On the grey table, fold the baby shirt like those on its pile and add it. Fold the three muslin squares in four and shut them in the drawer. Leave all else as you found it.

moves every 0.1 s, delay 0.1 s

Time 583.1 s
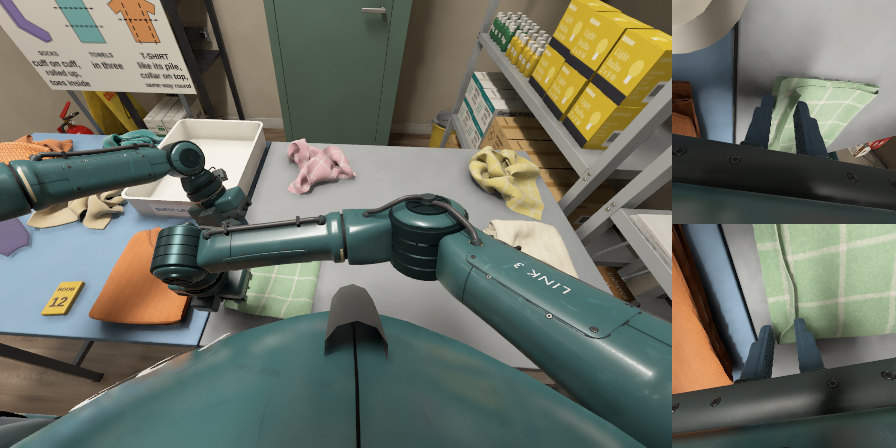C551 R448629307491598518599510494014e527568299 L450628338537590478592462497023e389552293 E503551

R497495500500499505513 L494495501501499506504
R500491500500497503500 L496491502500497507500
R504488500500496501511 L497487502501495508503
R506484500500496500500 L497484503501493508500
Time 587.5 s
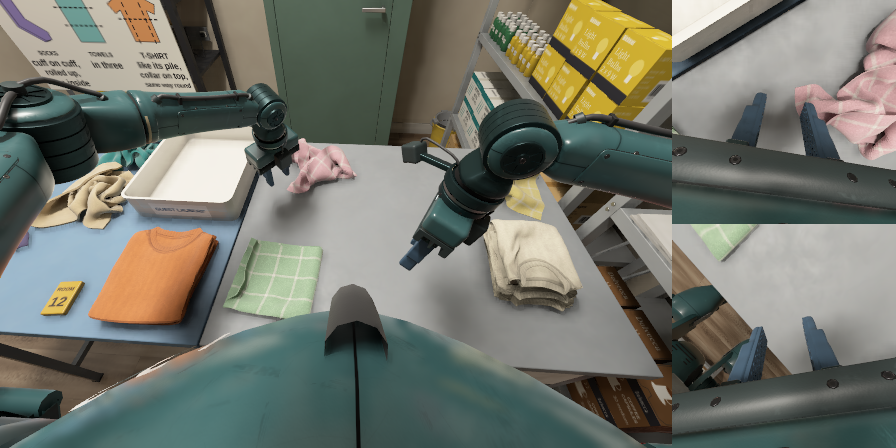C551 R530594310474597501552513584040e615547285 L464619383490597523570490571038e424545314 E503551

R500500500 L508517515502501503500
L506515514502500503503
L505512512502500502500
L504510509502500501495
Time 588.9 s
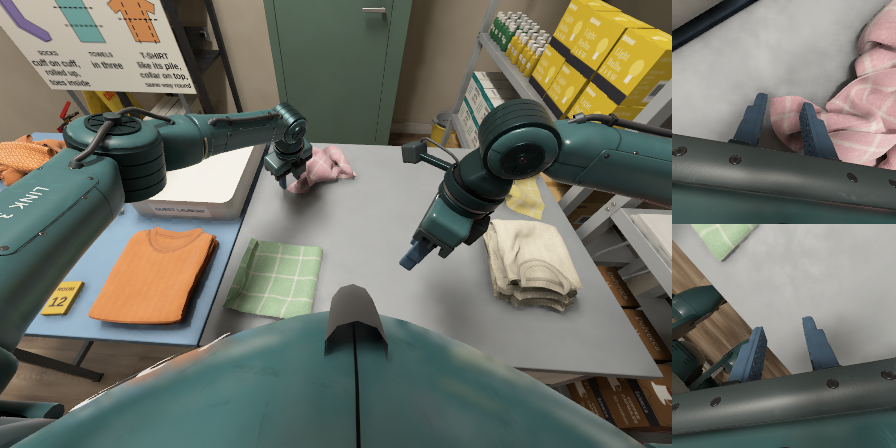C551 R530594310474597501552513584040e615547285 L468630389486595527570491570036e437553315 E503551

L502509499
L502509499
L502508499
L501506500
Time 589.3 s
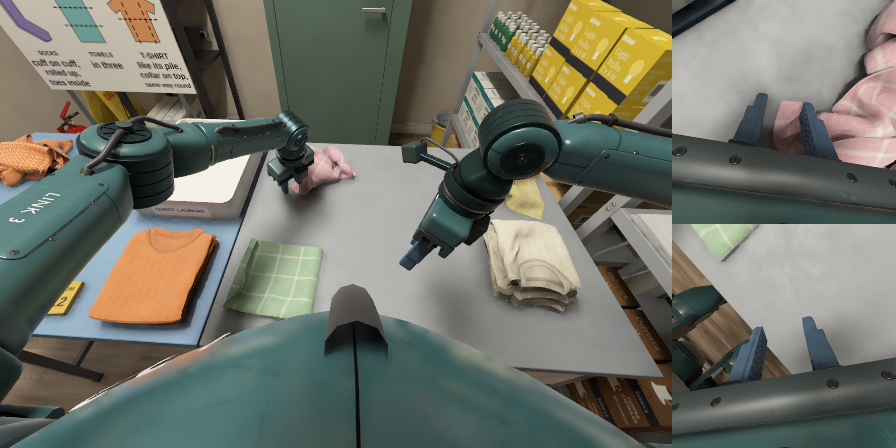C551 R530594310474597501552513584040e615547285 L468633389486595527570491570036e439555315 E503551

L501505500
hold
hold
hold
L501505500500501500495
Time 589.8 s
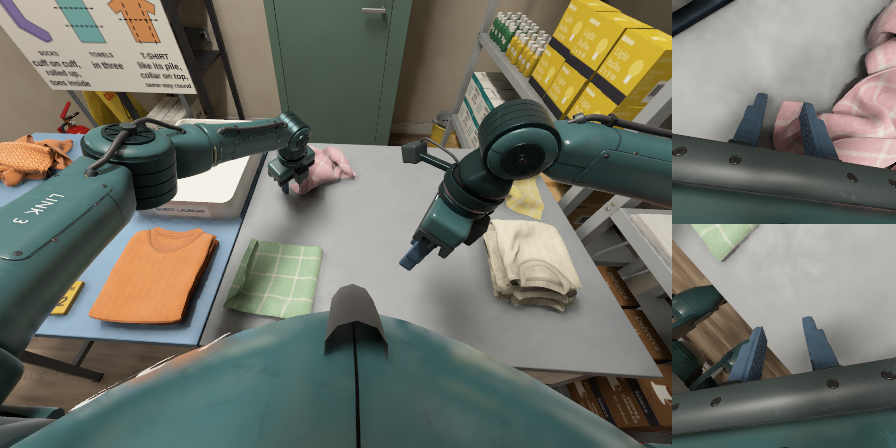C551 R530594310474596501552513584040e615547285 L468633389485595527570491571036e439555315 E503551

hold
L501505500500500499500
hold
L502505501501500499495
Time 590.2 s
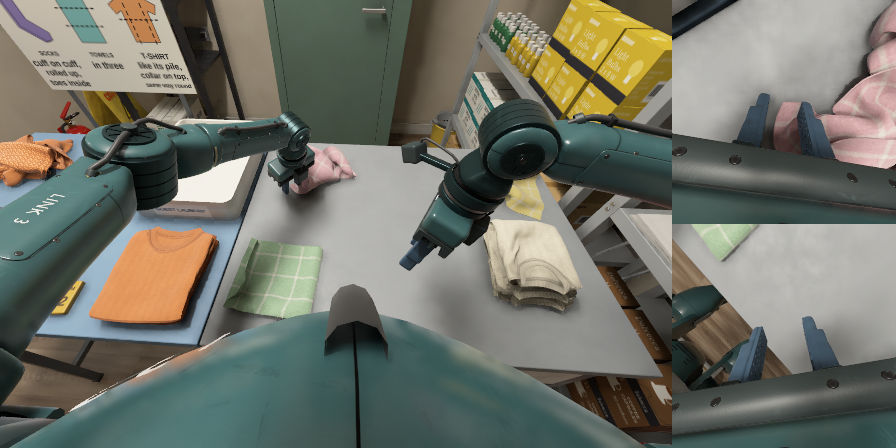C551 R530594310474597501552513584040e615547285 L468633389485595526570492570032e439555315 E503551

hold
hold
hold
L503505502500501498495
hold
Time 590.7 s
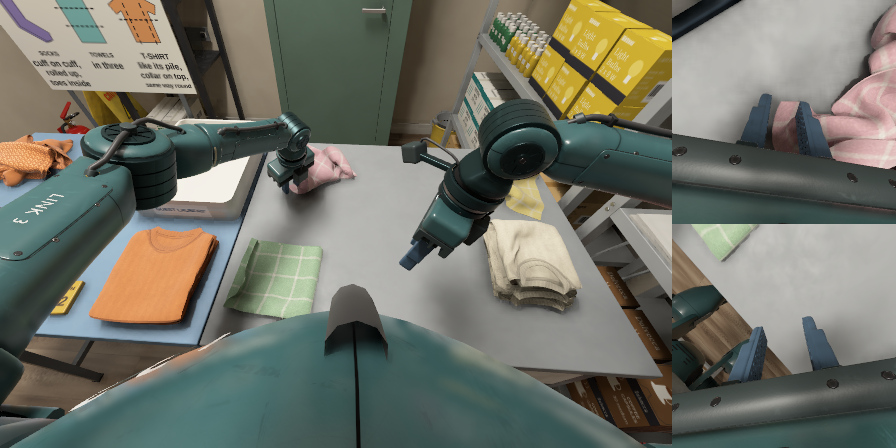C551 R530594310474597501552513584040e615547285 L468633389485595526571492570024e439555315 E503551

L503505502501500499500
hold
L502505502501500499494
hold
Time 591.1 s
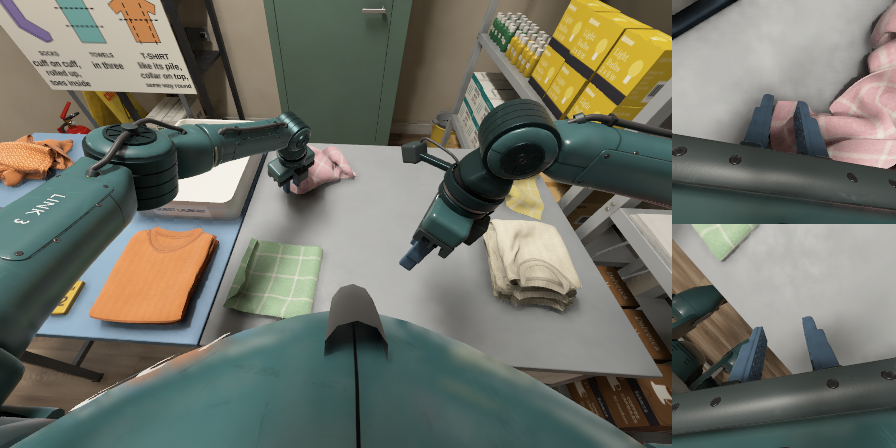C551 R530594310474597501552513584040e615547285 L468633389485595526570492571018e440555315 E503551

hold
hold
L501505500500501500495
hold
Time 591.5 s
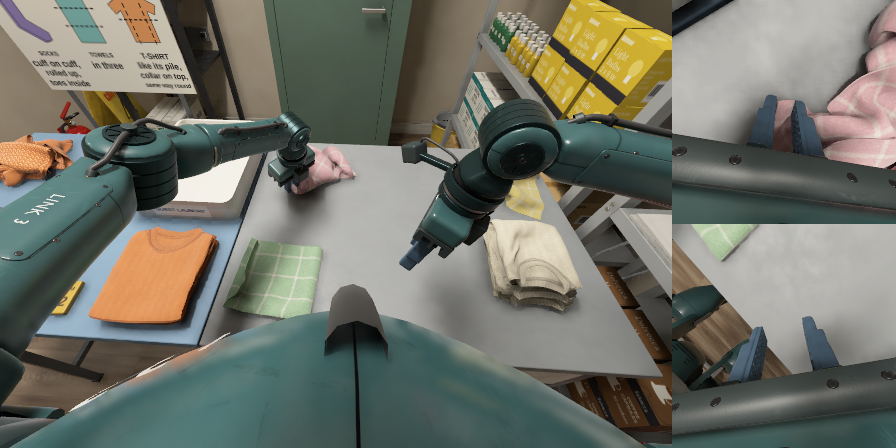C551 R530594310474596501552513584040e615547285 L469633389485595527571491570013e439555315 E503551

hold
hold
L500505500499500500496
hold
hold
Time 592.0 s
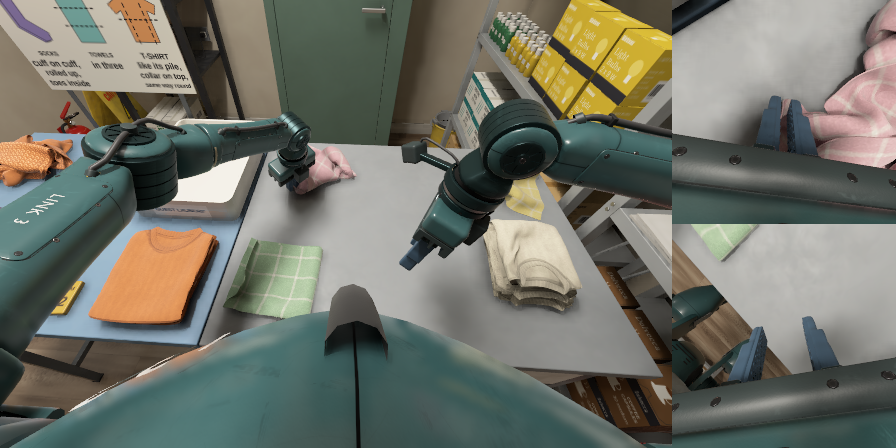C551 R530594310474596501552513584040e615547285 L469633390486595527571491570008e440555315 E503551

L499505499500500500500
L499505499500500500497
hold
L500505499499500500505
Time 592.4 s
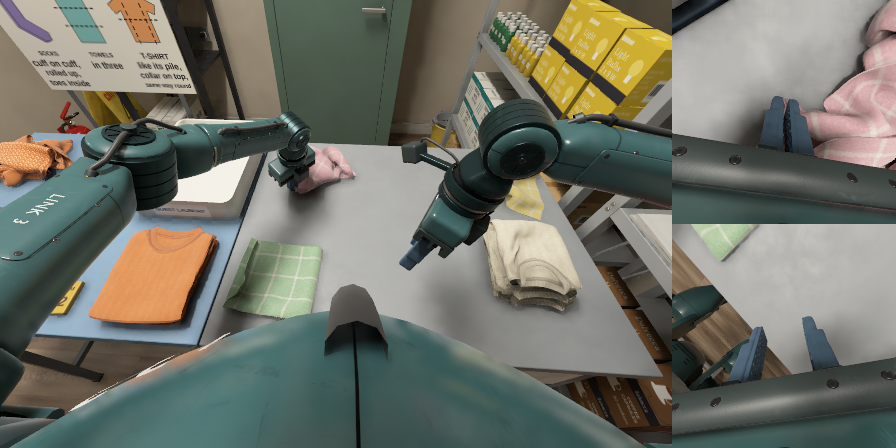C551 R530594310474596501552513584040e615547285 L469633390486595527571491570002e439555315 E503551

hold
L500505499499500500495
hold
hold
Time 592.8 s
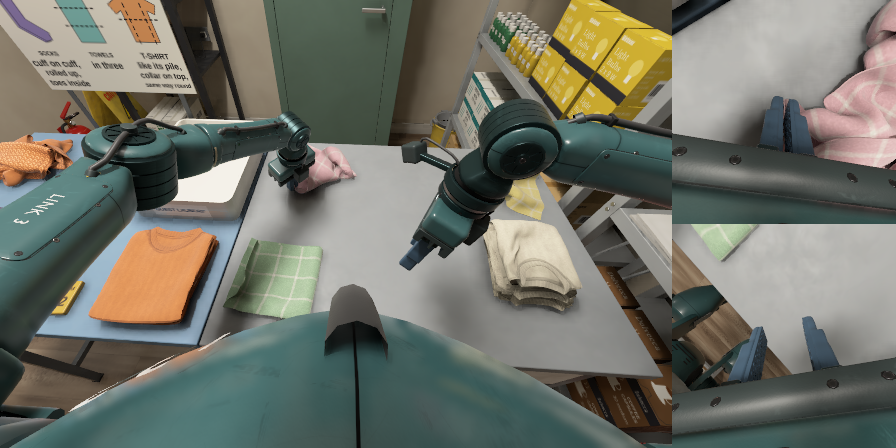C551 R530594310474596501552513584040e615547285 L469633390486595527571491570002e439555315 E503551

hold
hold
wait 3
R499500502500499501500 L501497497
R498499503501498503504 L503488495499501499500e490488501
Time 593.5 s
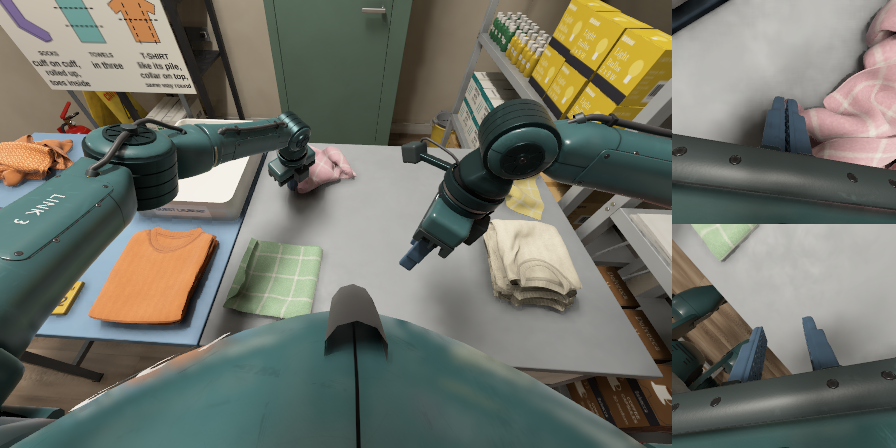C551 R530594310473596501551513585040e615547285 L469632389486595526571491570002e439555315 E503551

R498499503501498504500 L504478495500502497500e485481503
R498498502502497504500 L505473494500502497500e483481501
R498498503502497505500 L506470493499502497500e484482500
R497498504502497506500 L506468492499502497500
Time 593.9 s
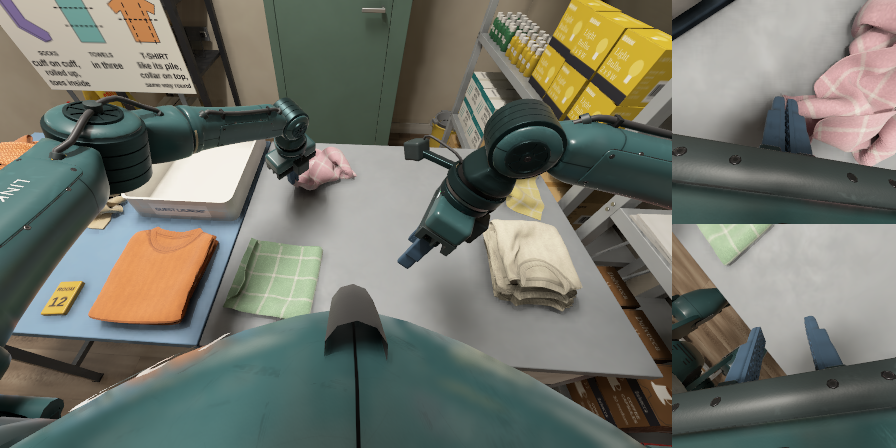C551 R529593311467594502547514587044e617548283 L471621386491596527572488568002e432547315 E503551

R497498504502496506500 L505467492499502496500
R497498503502496506500 L505467492499503496500
R497498504502496506500 L504465491499505496500
R496498505503496506500 L504464490499506496500
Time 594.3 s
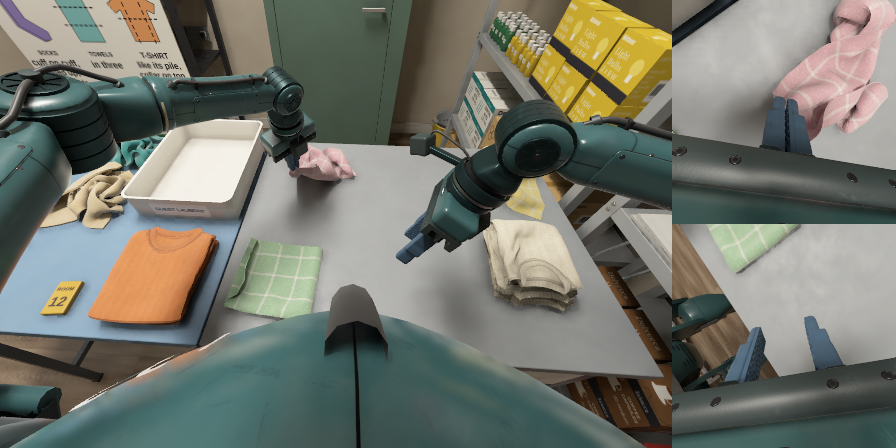C551 R528592313459591503540516590044e618549280 L474607383497596526575485564002e425539314 E503551

R496497504503496507500 L503462489499508495500e482481495
R496498504502496507500 L503461489499509494500e482481494
R496498504502496507500 L502460488499510494500e482483493
R496497505503495507504 L502459487499511493500e480485491
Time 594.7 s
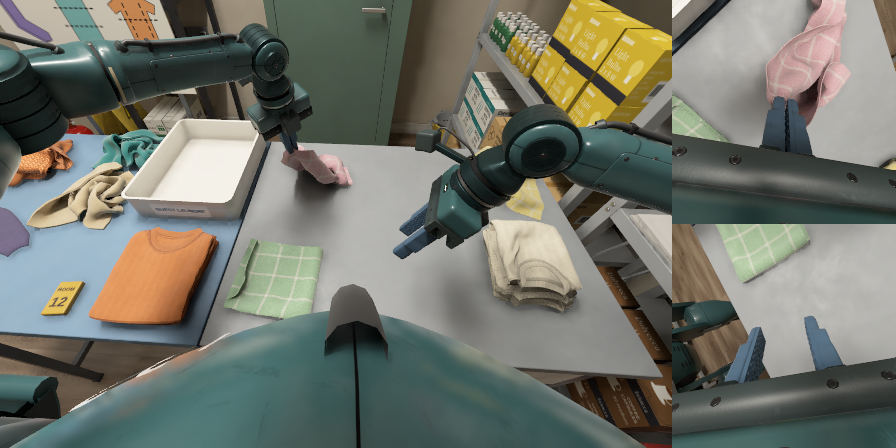C551 R526592315450586503533516593044e620551278 L475590378508596525581479555002e417532312 E503551

R496497505503495508500 L503457486499512492500
R496497505503495508500 L503457486499512492500
R496498504502495507500 L502458487499513492500
R496497505502496507500 L502458487499513492500
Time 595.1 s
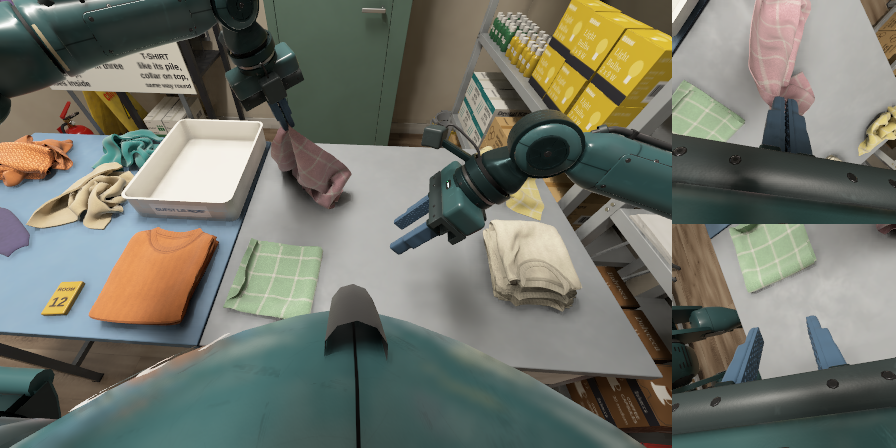C551 R524591317440580502524515596048e621553276 L476572372524595521587469539002e409527308 E503551

R496497505503496507500 L501460487498512493500
R496497505503496508503 L501461487499511493500e494489495
R497497505503496507500 L501462487499511494500e494489494
R496498504503496507497 L501462487500511494500e496489495
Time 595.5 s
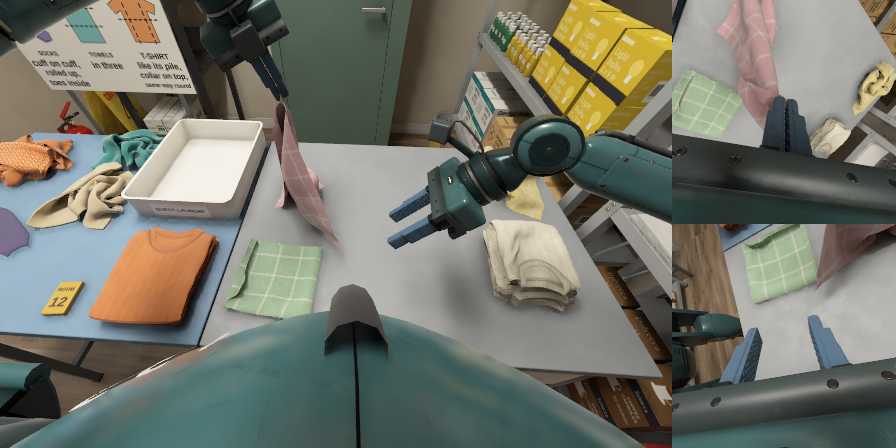C551 R523589319432573502516513598051e621555275 L476554366536592515589461525002e406523305 E503551

R496498504502496507500 L500462487500511494500e497491496
R497498504502496507500 L499461487501511494500e498491497
R497497504502496506500 L499462487501511494500e499490497
R497498504502496505500 L499462487501512494500e501488497
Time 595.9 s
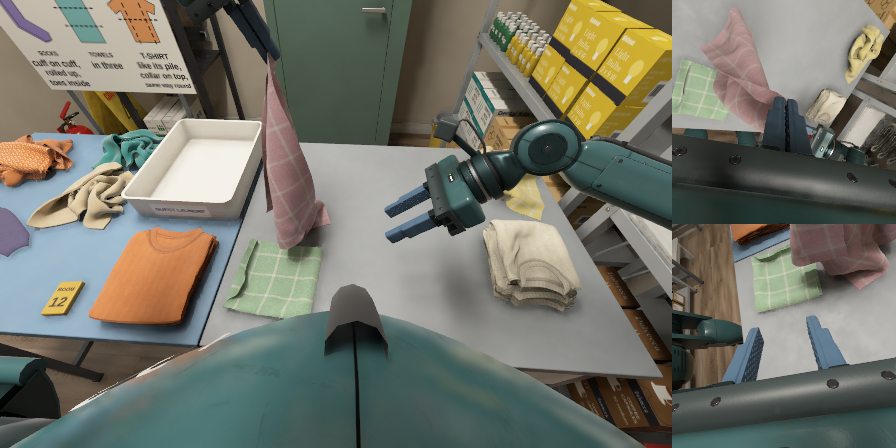C551 R521588320425566499509511599048e621557274 L476538360546588509588453510002e405518303 E503551

R497498503502496505500 L500463487500511495500
R497498503502497505504 L500465488500511495500
R497498503502497505500 L500469489500510495500
R498499503502497505500 L499472490501509495500
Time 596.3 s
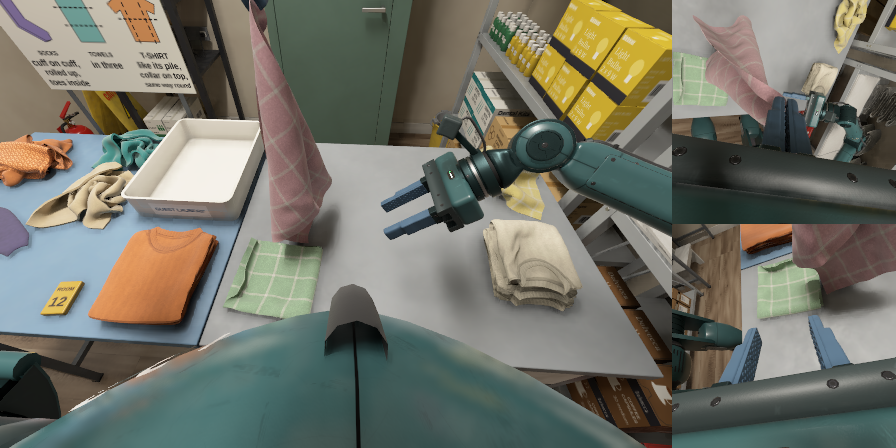C551 R520587322420560497503509600052e620560274 L476522355554584501584446495002e407514303 E503551

R498499503501498504500 L499476491501507496500
R498499502501499503500 L500481493500505497500
L500489496500503499500
R500500500500500500503
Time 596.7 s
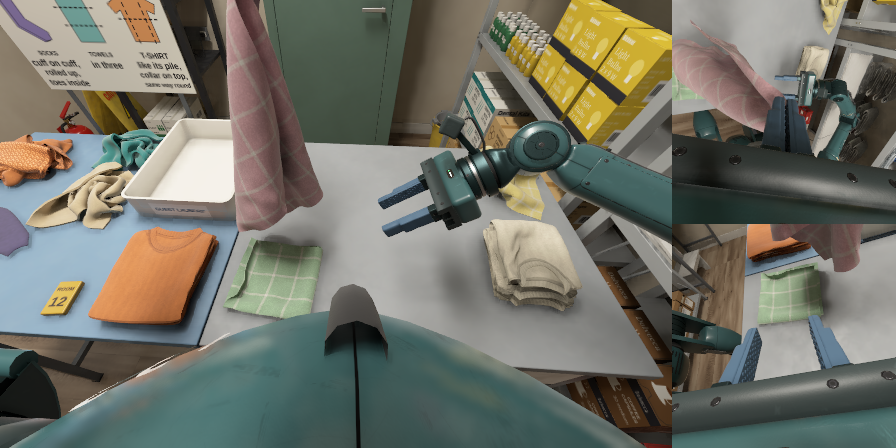C551 R519587323418557496501507600052e620561274 L476514352557582498581443488002e408512303 E503551

hold
R500500500500500500495
hold
hold
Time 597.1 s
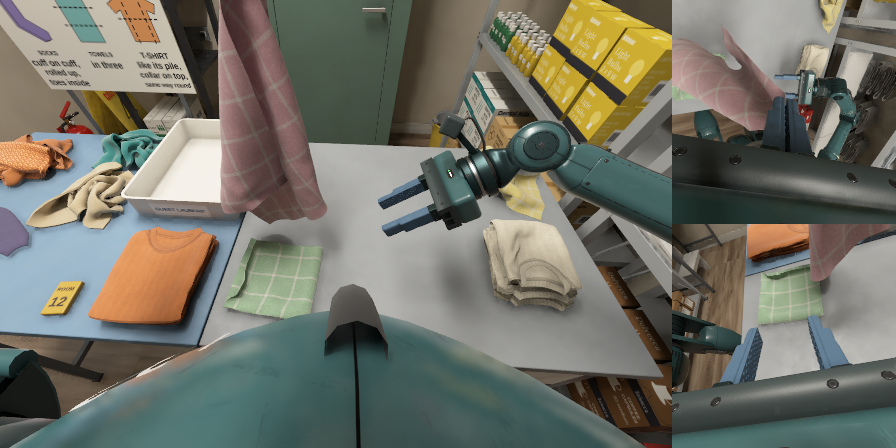C551 R519587323418557496501507600050e620561274 L476514352557582498581443488002e408512303 E503551

hold
hold
hold
B500498500
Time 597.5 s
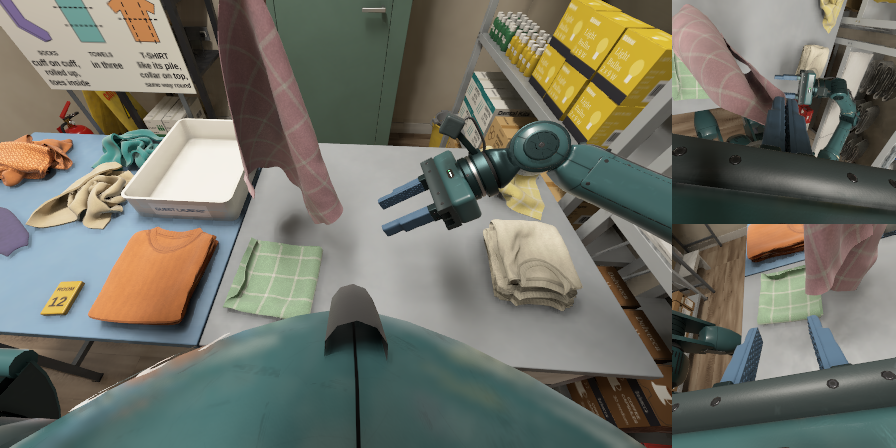C551 R519587323418557496501507600050e620561274 L476514352557582498581443488002e408512303 E503551

B500493500
B500486500
B500480500
B500474500
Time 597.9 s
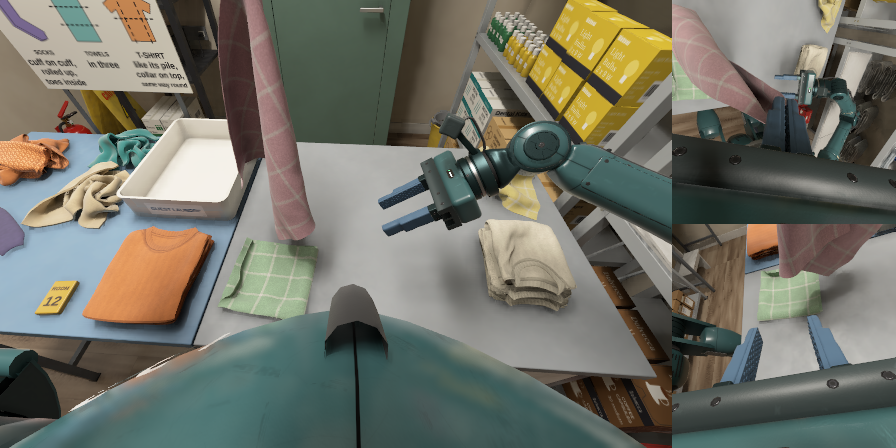C551 R519587323418557496501507600050e620561274 L476514352557582498581443488002e408512303 E503551

B500470500
B500467500
B500466499
B500467499
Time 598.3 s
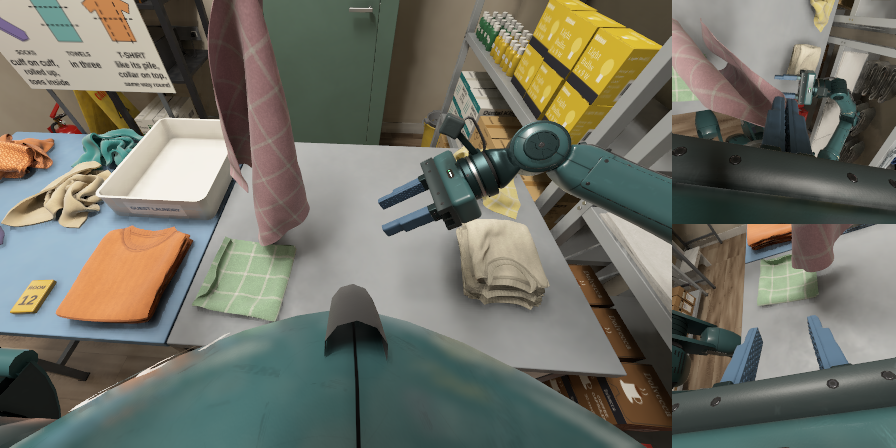C551 R519587323418557496501507600050e618561274 L476514352557582498581443488002e406512303 E503551

B500469500
B500473500
B500478500
B500484500
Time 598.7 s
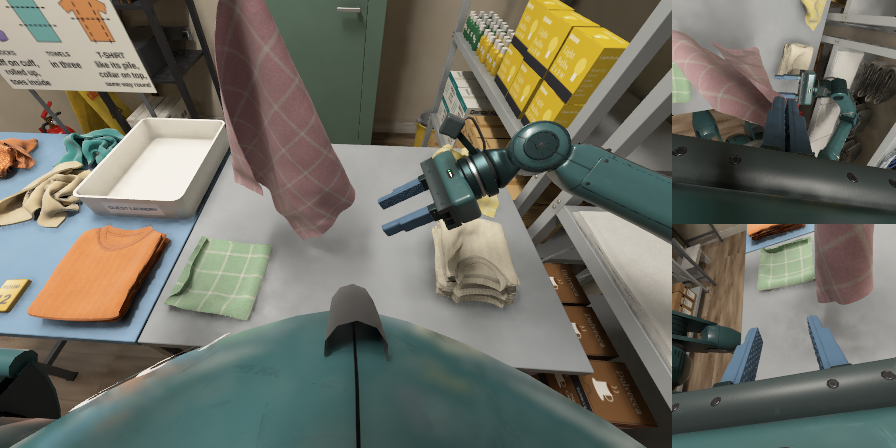C551 R519587323418557496501507600050e620561274 L476514352557582498581443488002e408512303 E503551

B500490500
hold
hold
hold
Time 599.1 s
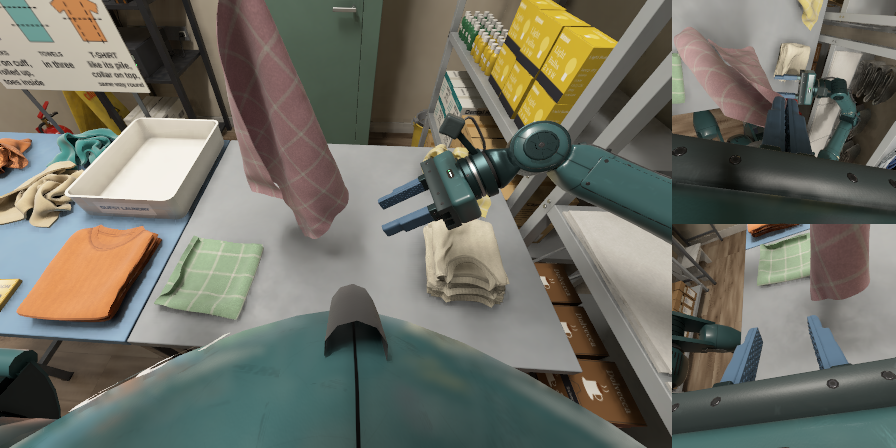C551 R519587323418557496501507600050e620561274 L476514352557582498581443488002e408512303 E503551

hold
hold
hold
hold
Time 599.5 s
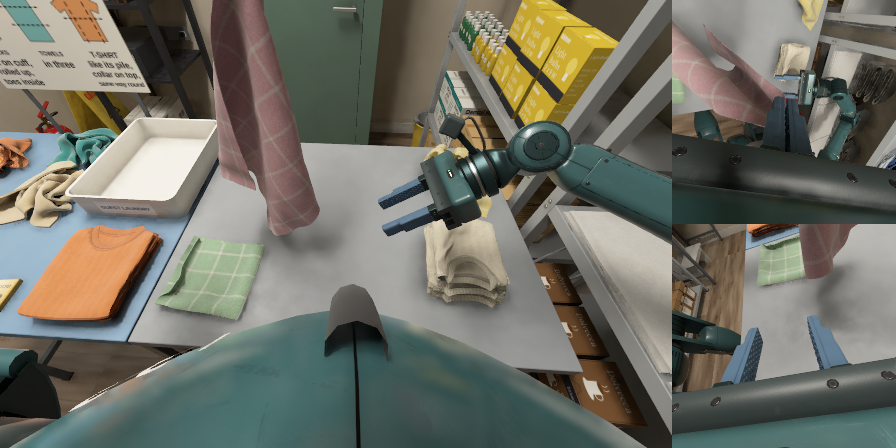C551 R519587323418557496501507600050e620561274 L476514352557582498581443488002e408512303 E503551

hold
hold
hold
L500502496499502500500
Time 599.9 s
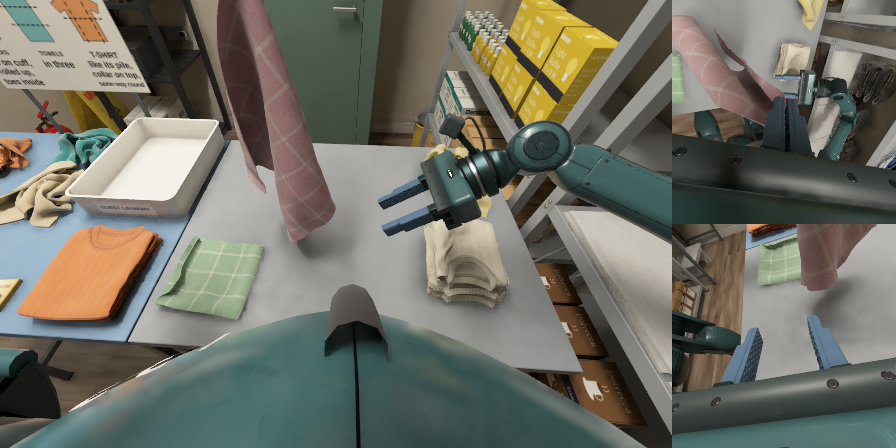C551 R519587323418557496501507600050e620561274 L476514352557582498581443488002e408512303 E503551

L500504491499504500500
L500506488499505499500
L500507486498506499500
L500508484497507499500
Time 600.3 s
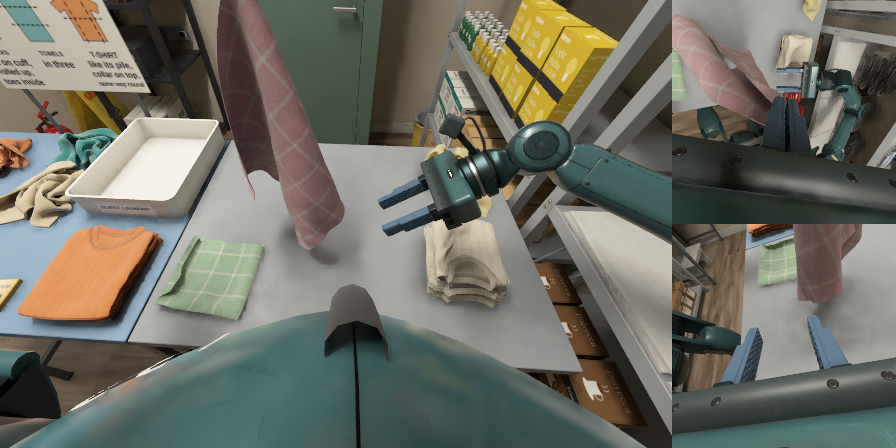C551 R519587323418557496501507600050e620561274 L476517346557581491580442483002e406514303 E503551

L501509483497507499500
L500509483498507499500
L500509483498507499500
L500508484497507499500
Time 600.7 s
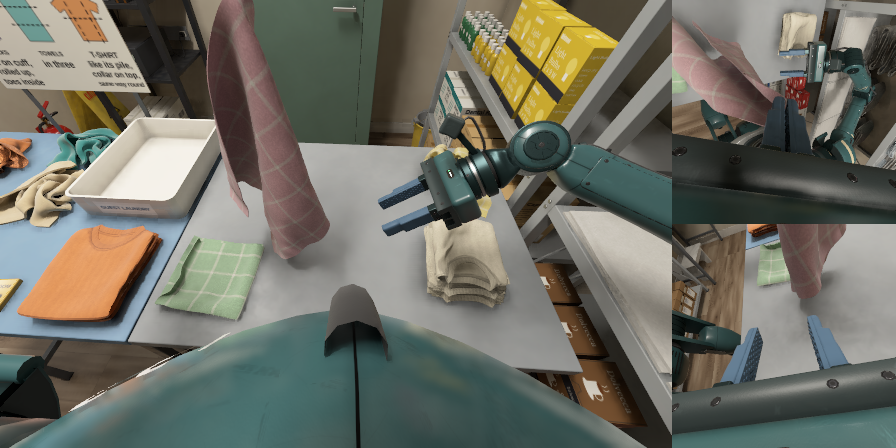C551 R519587323418557496501507600050e620561274 L476521339557580483577440477002e403518302 E503551

L500508486497506500500e495503498
L500506488498505500500
L501504490499504499500
L500503495
